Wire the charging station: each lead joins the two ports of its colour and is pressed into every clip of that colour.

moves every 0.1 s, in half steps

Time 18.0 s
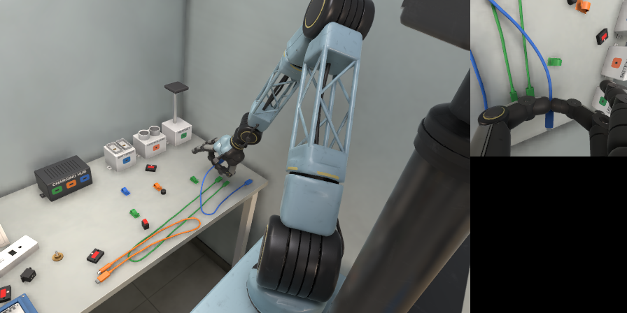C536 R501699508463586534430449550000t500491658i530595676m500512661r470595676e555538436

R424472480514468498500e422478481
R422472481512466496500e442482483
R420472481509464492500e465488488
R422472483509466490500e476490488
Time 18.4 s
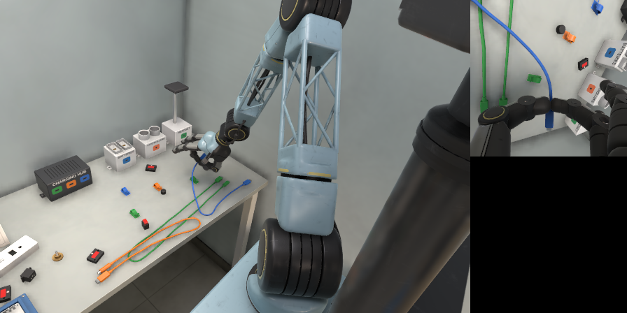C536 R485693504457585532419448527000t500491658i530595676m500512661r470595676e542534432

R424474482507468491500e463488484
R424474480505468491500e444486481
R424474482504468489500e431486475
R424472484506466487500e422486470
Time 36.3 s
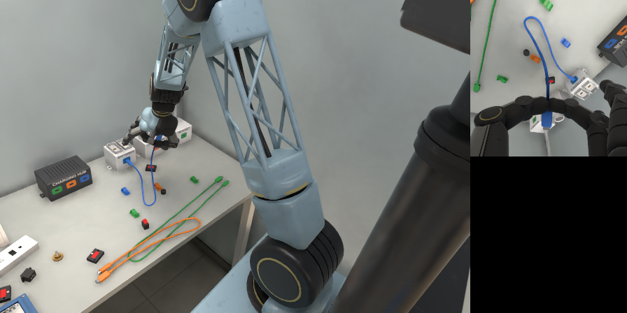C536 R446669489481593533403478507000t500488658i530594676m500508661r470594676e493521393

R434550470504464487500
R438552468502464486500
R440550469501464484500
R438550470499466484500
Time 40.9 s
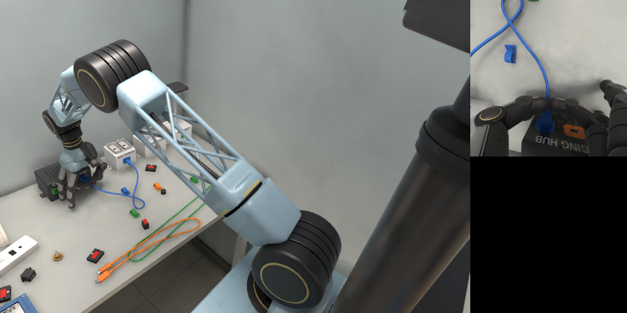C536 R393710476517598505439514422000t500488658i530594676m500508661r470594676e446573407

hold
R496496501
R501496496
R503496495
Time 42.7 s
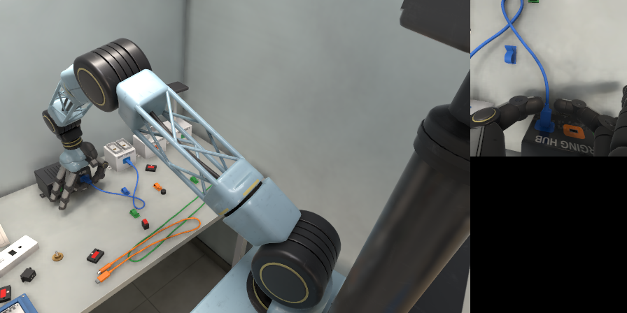C536 R393709475517598505439514422016t500479658i530622659m500519660r470622659e447572406

Rm500499500
R502496498t500501500
R504492497
R505484495
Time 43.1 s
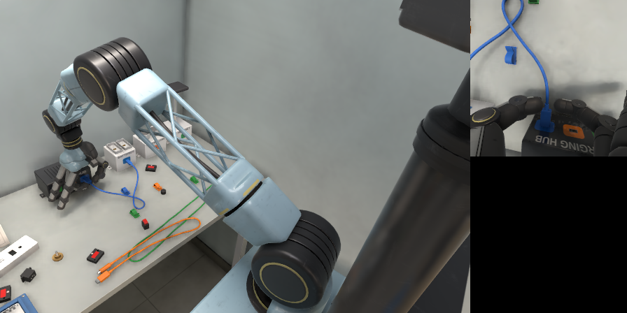C536 R393709475517598505439514422015t500480658i530625657m500518660r470625657e447571406

R509478492
R519472483
R532466472
R539462465
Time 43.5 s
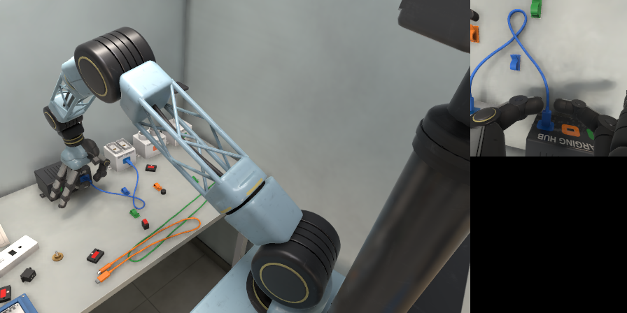C536 R397703472517598505439514422015t500480658i530625657m500518660r470625657e450564403

R542464463
R534474470
R523482480
R511492490
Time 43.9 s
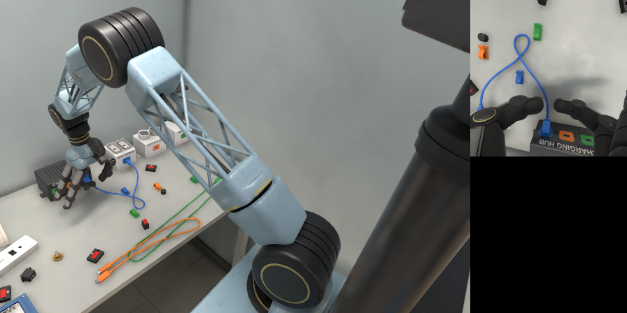C536 R404698466516599505439514422015t500480658i530625657m500518660r470625657e454555399

hold
hold
R500500500
Rt500499500m500501500
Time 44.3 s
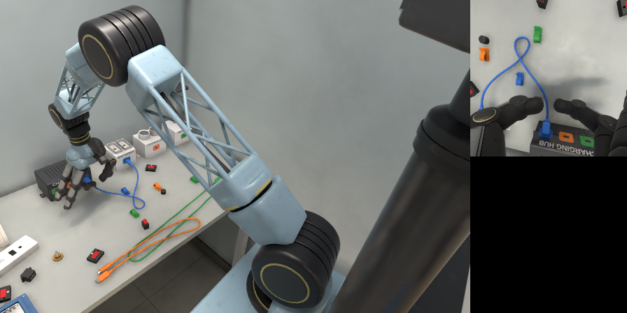C536 R404697465517598505439514422015t500480658i530625657m500518660r470625657e454554399

R502498500503498504500t500498500
R504500499505494507500
R508498499510490512500m500501500
R510498498515486518500
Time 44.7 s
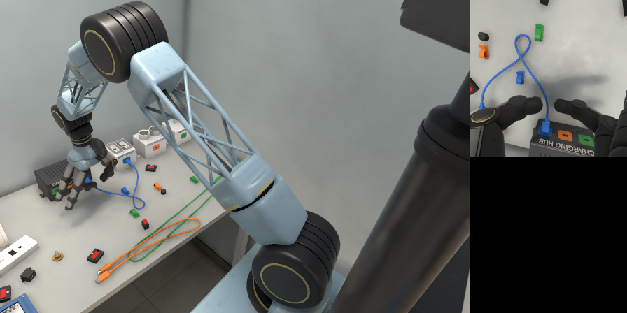C536 R405697465512599509441514421017t500478658i530625657m500519660r470625657e456551397

R512494498520482521500
R516494497520478521500
R518494497519474519500
R520496499519470515500
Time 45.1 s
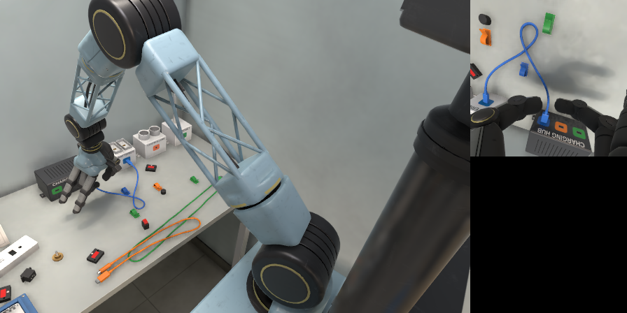C536 R407696465495597523451518415018t500478658i530625657m500519660r470625657e463542393

R520494499520468511500
R520494499520468509500
R520494499517468507500
R522496500517466503500
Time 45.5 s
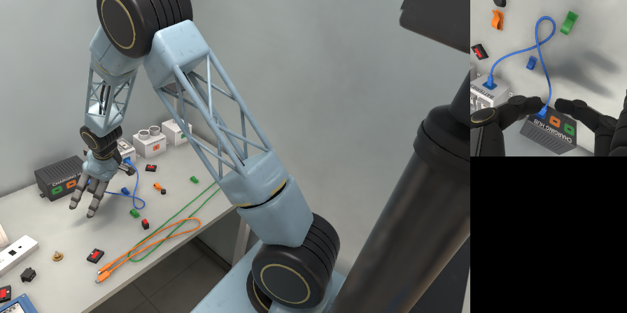C536 R411695465483593533470527408018t500478658i530625657m500519660r470625657e467537391

R520494501516466501500
R520494499516466499500
R520494501516466497500
R520494501515466495500
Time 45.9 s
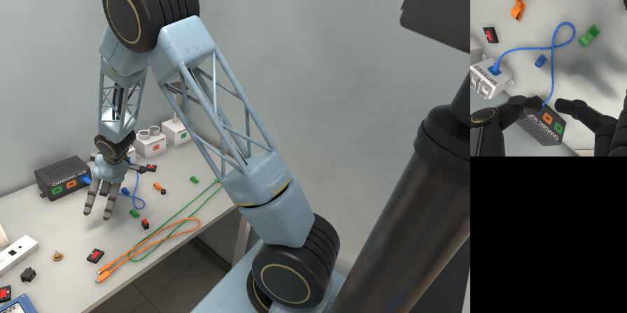C536 R415694465474589539494538408018t500478658i530625657m500519660r470625657e469534389

R520494501513466494500
R522494500513466492500
R523496504510466488500
R521500503508466487500
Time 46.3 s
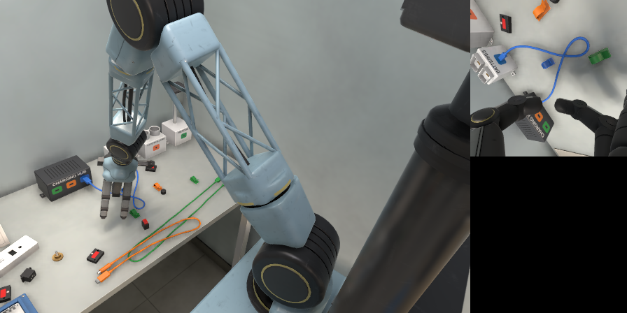C536 R420693465470587539519546413018t500478658i530625657m500519660r470625657e471533389

R519502503506466485500
R518504501503466483500
R518504501501466482500
R519506503499466482500
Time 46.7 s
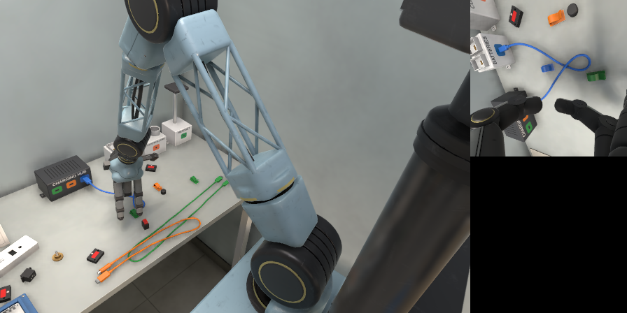C536 R423693466471589535545545423018t500478658i530625657m500519660r470625657e477531395

R517510505497468482500
R515514504497470480500e550506567
R514518502495470481500e546512567
R514522500491470481500e549518573
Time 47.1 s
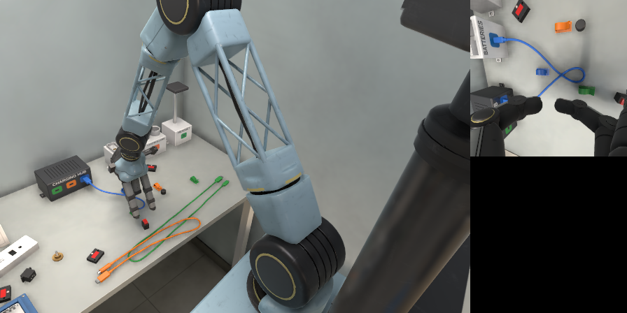C536 R427696466477593527567536435018t500478658i530625657m500519660r470625657e487532408

R517528503488470480500e550528581
R515534504488470480500e551538587
R512540502487470480500e552550595
R513542504485472480500e551560597
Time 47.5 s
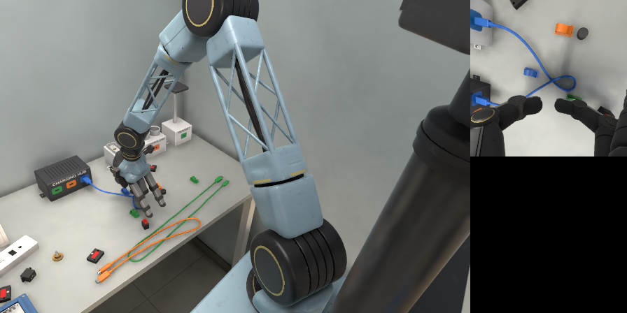C536 R430703466487598516584519449018t500478658i530625657m500519660r470625657e497540425

R513544506483474483500e546568596
R511542504483476483500e543574588
R509532503486480486500e536566571
R504522501488486490500e526550548
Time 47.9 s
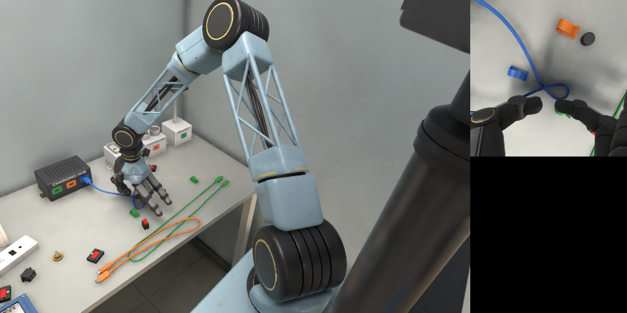C536 R433711467498600503593503463018t500478658i530625657m500519660r470625657e505554443

R502510500e515528528
R502506498498498498500e506512511
Re500502502
hold
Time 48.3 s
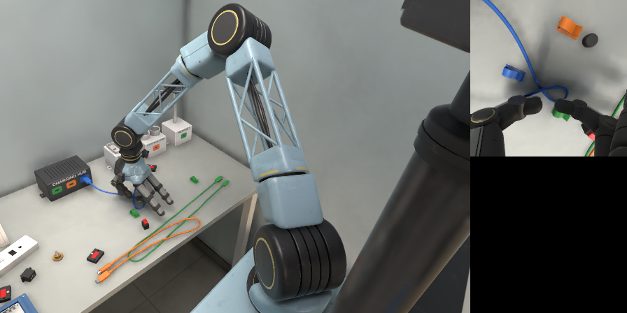C536 R433713467500600500594500466018t500478658i530625657m500519660r470625657e507557446

hold
hold
R500506500500502500500
R498514500e502516512
R498522500500502500500e505524519
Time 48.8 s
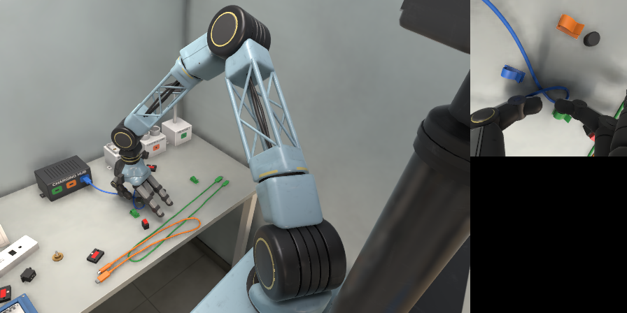C536 R433715467500600500594500465018t500478658i530625657m500519660r470625657e507558447

R500524500500502500500e505526519
R500522500e505522515
R500516500e509520515
R500512500e511516514
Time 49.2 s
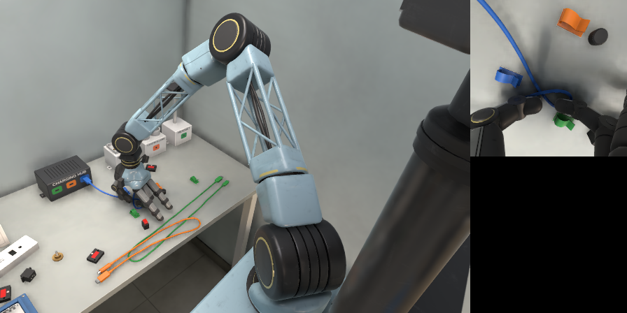C536 R433719467500600500593500465018t500478658i530625657m500519660r470625657e509563451

Re510514512
R500504500
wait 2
Rt500502500m500498500
Rt500506500m500495500
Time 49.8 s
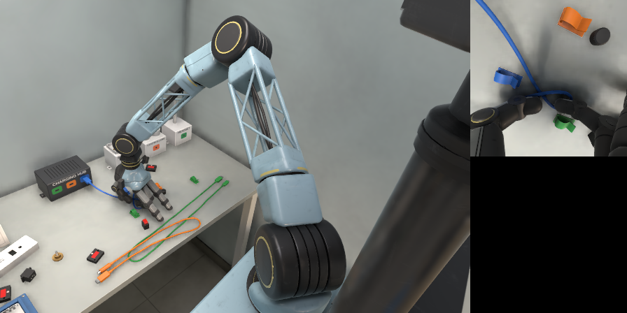C536 R433720467500600500594500465018t500478658i530625657m500519660r470625657e510565452

hold
Rm500495500
Rt500504500m500495500
Rt500504500m500495500
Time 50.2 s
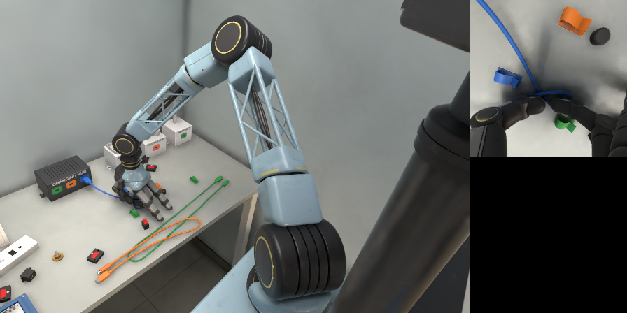C536 R433720467500600500594500465007t500483658i530625657m500514660r470625657e510565452

Rm500495500
Rt500505499m500495500
Rt500500499m500494499
Rm500494499
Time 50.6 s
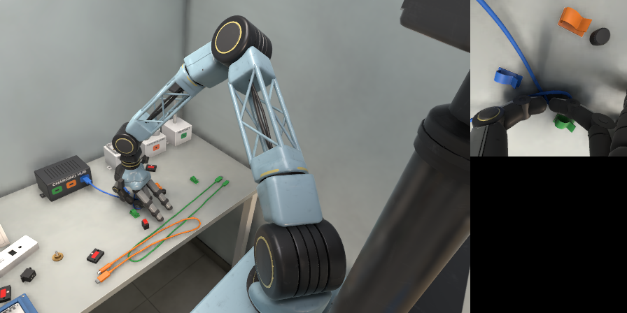C536 R433720467500600500594500465001t500484659i530625657m500509661r470625657e510565452

Rm500494499
Rt500502499m500498499
R500500500t500503499i500498502m500498498r500498502
Ri500496503r500496503
Ri500496504r500496504
Ri500496503r500497503
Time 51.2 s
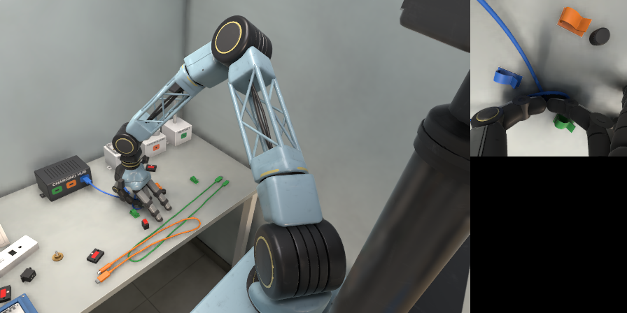C536 R433720467500600500594500465000t500484658i530621660m500507660r470621660e510565452

Ri500495504r500495504
Ri500496503r500498502
R498494500497502496500i500497502
R494488503497506492500m500498499r500503498
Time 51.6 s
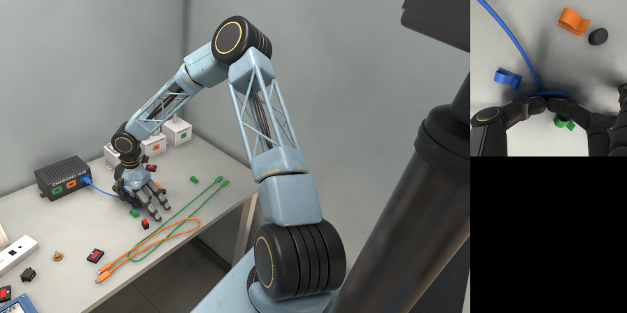C536 R433719467502600499593498464000t500484658i530616664m500507660r470618663e510565452

R487480508494512487500i500500501
R480476513493518483500i500501499r500502498
R466486518493524485500i500501499
R459502523496524490500i500501499
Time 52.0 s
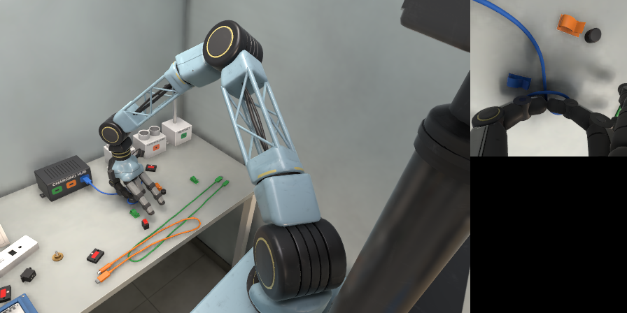C536 R428715470511599494586487451000t500485658i530617663m500507660r470620661e505568452

R463516522497520496500r500498501
R473520521500512498500r500498501
R477516518r500499501
R476508516
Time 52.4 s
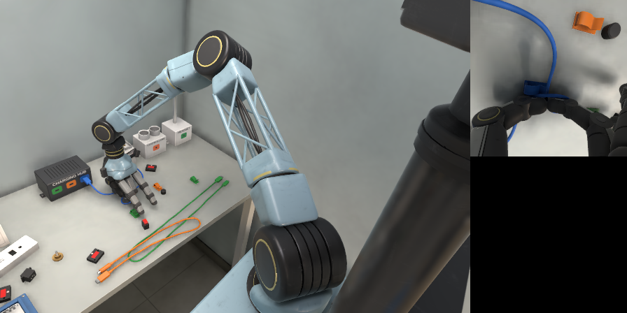C536 R422719474512599492582485445000t500486658i530618662m500507660r470619662e499575454

R477502518
R479502518i500501500
R476502516
R476500516
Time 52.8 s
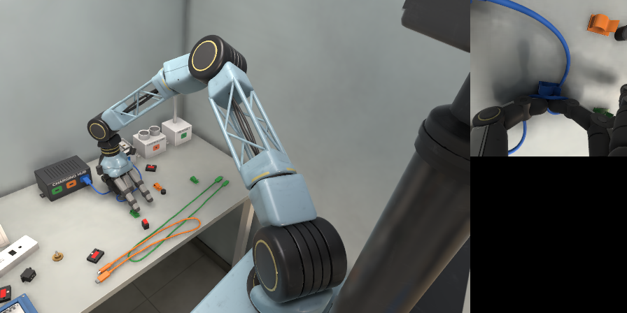C536 R418719477512599492582485445000t500487657i530619662m500509661r470619662e496579454

R474500514i500501499
R476502512500500502500i500502498
R483502509
R488500504i500499500
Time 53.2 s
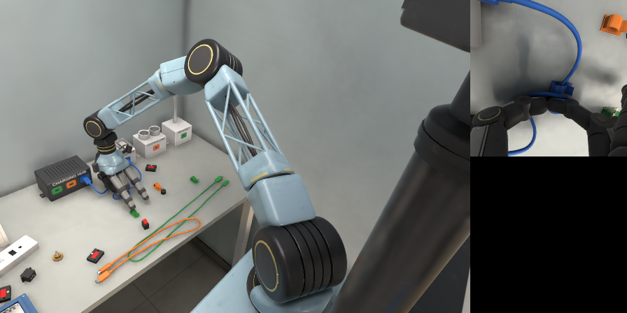C536 R414719479511599492582486445000t500487657i530621660m500508661r470618662e494581454

Ri500498501
hold
hold
hold
Rt500498500i500502499m500501499r500502498
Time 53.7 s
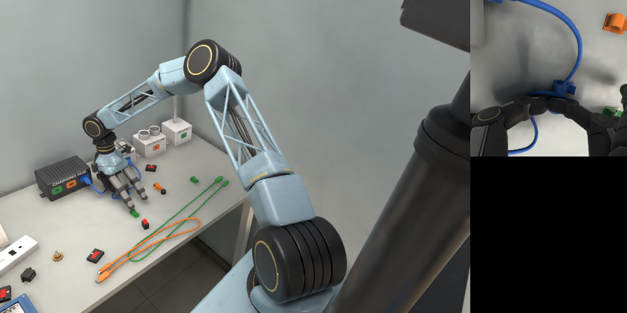C536 R413719479511599492582486445000t500487657i530618662m500508661r470619662e493582454

Rt500494500i500504497m500508499r500504496
Rt500491501i500505496m500512500r500506495
Rt500491501i500504496m500511500
Rt500492501
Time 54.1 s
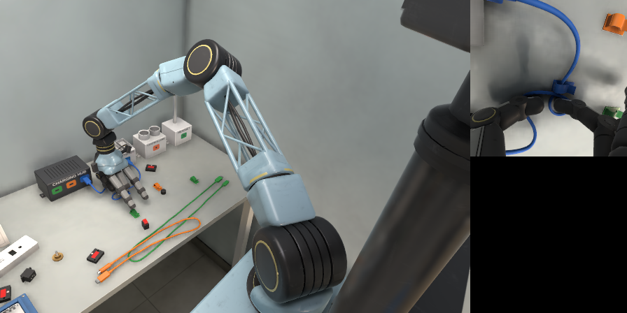C536 R413719479511599492583486445016t500480657i530623658m500519660r470625657e493582454

Rt500494501
Rt500495501m500501500
hold
R500498502
R500492502
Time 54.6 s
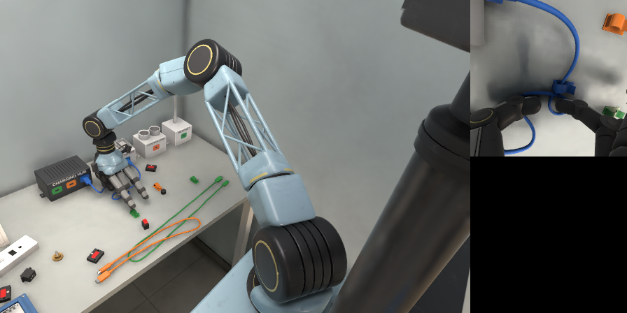C536 R413719479511599492583487445021t500476658i530624656m500521660r470625657e494581454

R500480500502500502500
R500468498503500506500t500500501
R502456498506500511500t500502500
R504452499509500515500
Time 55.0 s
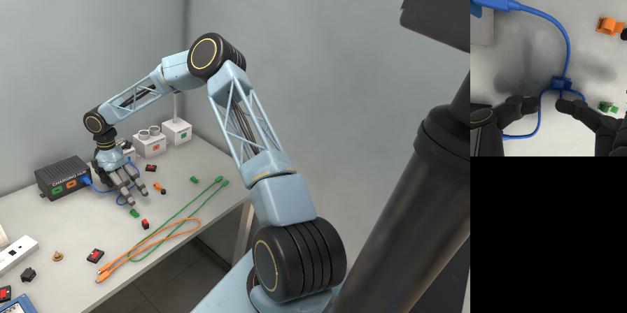C536 R413713479507600495583491445022t500475658i530624656m500521660r470625657e497576453

R504458499508500513500
R502472498506500509500
R500488500t500501500
R500496500500500502500
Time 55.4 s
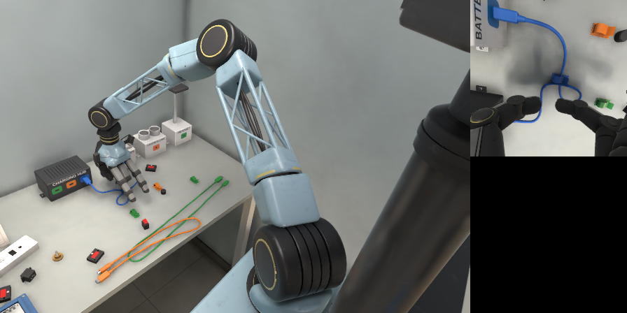C536 R413706479500600500583500445021t500477658i530624656m500521660r470625657e501568451

hold
hold
R504498487502502502500t500502500m500498500
R507494470507506505500t500501499i500500501m500498499
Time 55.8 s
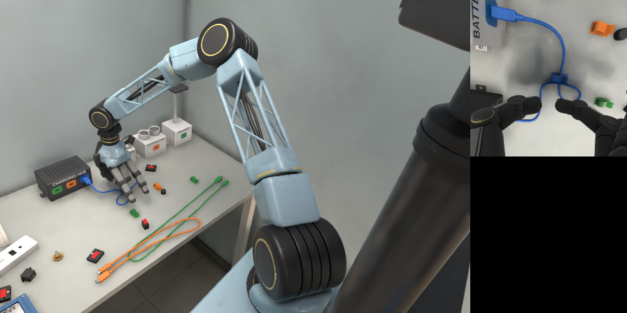C536 R414706478499600501583501444019t500478658i530625656m500520660r470625657e502567450

R515486445512510512500t500504498i500498502m500494497r500498502
R523482421513514516500t500500499i500500501m500499500r500500499
R531482406511516516500t500502499i500498502m500497499r500499501
R532484399509518515500t500500501i500501499m500501502r500501499
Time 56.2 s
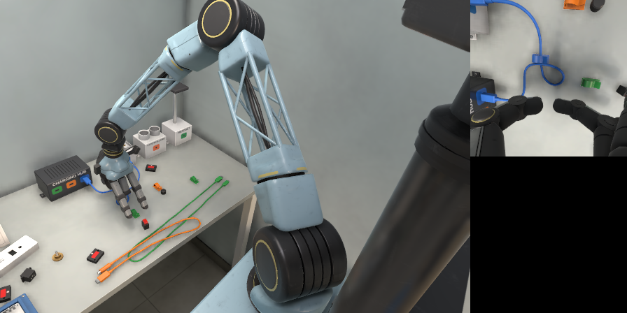C536 R418703462489599510576515436014t500479657i530624658m500517659r470622660e502551439

R530488398504518513500t500501500m500499500
R530492398502518510500t500500501m500501501
R532498397497518507500r500503497
R529502396494518503500
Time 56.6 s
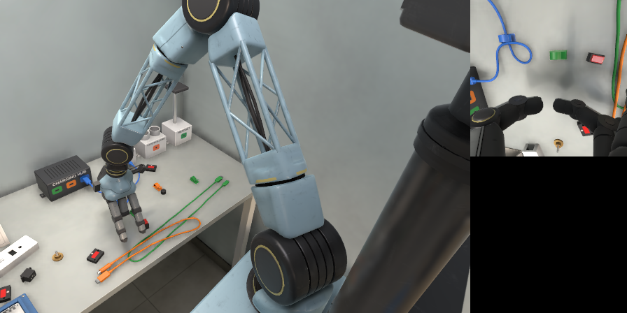C536 R424702440483598513565521427015t500479658i530624657m500517660r470623659e496536421

R530506398492518499500
R528510400491518495500m500501500
R528518402488518490500
R527524404486518486500
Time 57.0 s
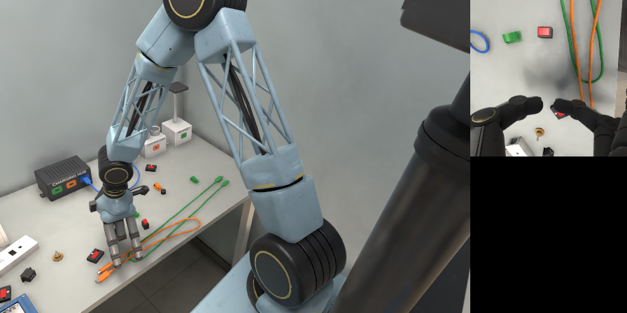C536 R430704419488599508555514418016t500479658i530624657m500518660r470622659e489532409

R525532409485516484500
R521534417487514484500
R516528437489510486500
R510518462494506489500
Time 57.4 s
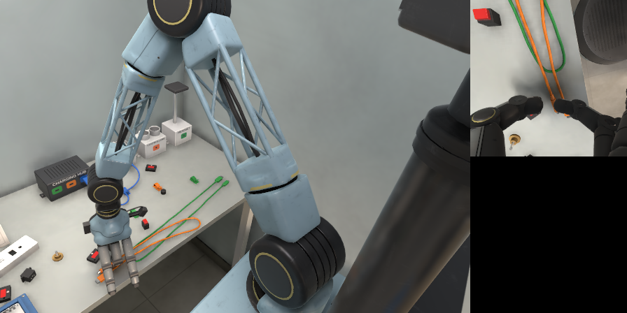C536 R434710404498600501548502412016t500479658i530624657m500518660r470622659e483535408

R506508485497502492500
hold
R500500500
hold
